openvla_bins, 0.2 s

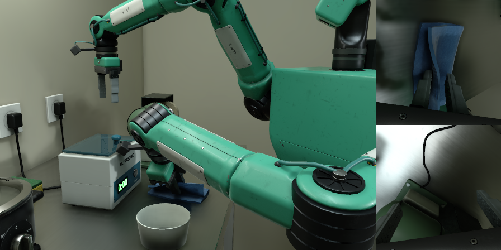R -251 -91 1063, -1 98 22, -51 -19 84, 110. L -25 145 815, 21 69 69, 33 -72 61, 20. Camera 351, 1 -98 -22

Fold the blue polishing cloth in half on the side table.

128 128 128 128 128 128 255 127 126 125 127 128 128 51
